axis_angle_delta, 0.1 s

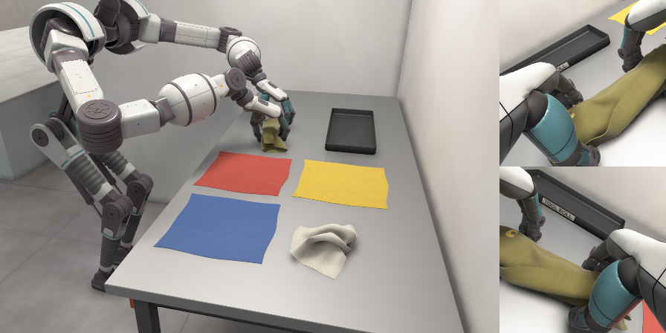R 778 -108 883, 5 16 -99, 99 15 7, 49, tips 21 24 153, 30 92 155, 6 93 154. L 769 35 883, 4 -16 -99, -99 9 -6, 64, tips 22 -14 154, 29 -100 155, 6 -98 155. Base. Camera 1040 -1446 1435, -22 87 -44, 97 24 0

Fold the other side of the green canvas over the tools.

right position: -0.3 -0.1 -0.1; rotation: -0.08 1.00 0.02 0.5; gripper: 5.5; thumb: 0.0 -0.3 0.0; index: 0.0 0.4 0.0; middle: 0.0 0.4 0.0
left position: 0.1 0.0 -0.2; rotation: -0.13 -0.98 0.11 0.5; gripper: 6.3; thumb: 0.0 -0.1 0.0; index: 0.0 -0.1 0.0; middle: 0.0 0.0 0.0
base: 0.0 0.0 0.0
